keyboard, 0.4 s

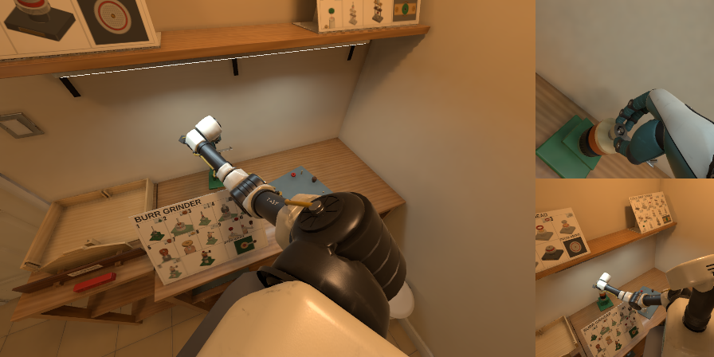R -260 554 667, 4 99 9, -42 -7 90, 16, tips 14 31 124, 25 63 126, 6 61 125, -10 43 56, -22 42 51. Base. Head -55 49. Camera 773, 0 75 66, 100 0 0

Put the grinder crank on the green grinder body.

> f7 x15 thumb 1 1 0
